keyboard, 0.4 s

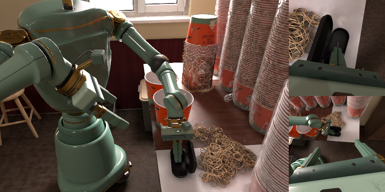R -76 308 441, 63 74 23, 34 0 -94, 110. L 113 613 558, 3 86 -51, -100 0 -6, 2. Camera 632, -1 52 86, 100 2 0

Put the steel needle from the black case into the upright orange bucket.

L> a1 r19 w2 x1
